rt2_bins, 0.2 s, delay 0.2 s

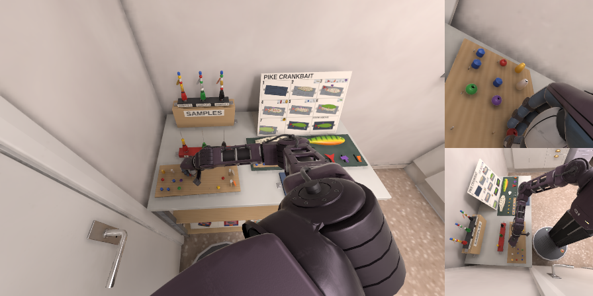R 462 -111 22, 0 0 -100, 86 51 0, 7, tips 13 29 104, 20 49 105, 6 49 105, -8 34 54, -18 33 48. Base. Head -34 54. Camera 111 -43 669, 49 -33 -81, -56 -83 0

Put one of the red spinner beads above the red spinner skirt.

0 128 127 135 128 128 128 255 128 128 128 128 129 129 128 128 128 128 129 128 128 128 128 128 128 128 128 128
